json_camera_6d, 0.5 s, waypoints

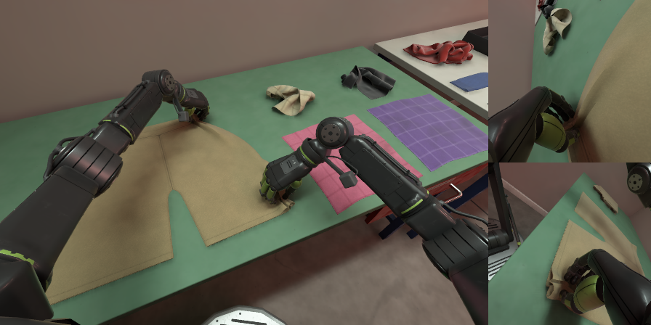R 93 92 621, -1 62 78, -96 22 -19, 17, tips 16 32 124, 20 63 125, 4 64 125, -13 59 122, -27 61 109. L -167 -151 818, -21 43 88, -82 41 -39, 19, tips 15 -31 123, 21 -64 125, 4 -65 125, -13 -60 122, -28 -62 109. Base. Head 6 51. Camera 1376, 0 -63 -78
{"right": {"position": [0.093, 0.092, 0.621], "rotation": [0.287, 0.753, -0.592, -0.958, 0.218, -0.187], "gripper": 0.017, "thumb": [0.016, 0.032, 0.124], "index": [0.020, 0.063, 0.125], "middle": [0.004, 0.064, 0.125], "ring": [-0.013, 0.059, 0.122], "little": [-0.027, 0.061, 0.109]}, "left": {"position": [-0.167, -0.151, 0.818], "rotation": [0.528, 0.807, -0.265, -0.824, 0.410, -0.392], "gripper": 0.019, "thumb": [0.015, -0.031, 0.123], "index": [0.021, -0.064, 0.125], "middle": [0.004, -0.065, 0.125], "ring": [-0.013, -0.060, 0.122], "little": [-0.028, -0.062, 0.109]}, "base": [0.000, 0.000, 0.000], "head": [0.109, 0.884]}

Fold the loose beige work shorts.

{"right": {"position": [0.091, 0.093, 0.620], "rotation": [0.287, 0.753, -0.592, -0.958, 0.216, -0.189], "gripper": 0.005, "thumb": [0.016, 0.039, 0.122], "index": [0.020, 0.058, 0.124], "middle": [0.004, 0.061, 0.124], "ring": [-0.013, 0.059, 0.122], "little": [-0.027, 0.061, 0.109]}, "left": {"position": [-0.168, -0.151, 0.816], "rotation": [0.532, 0.807, -0.257, -0.820, 0.416, -0.393], "gripper": 0.014, "thumb": [0.015, -0.032, 0.123], "index": [0.021, -0.061, 0.125], "middle": [0.004, -0.064, 0.125], "ring": [-0.013, -0.058, 0.122], "little": [-0.028, -0.060, 0.109]}, "base": [0.000, 0.000, 0.000], "head": [0.108, 0.886]}
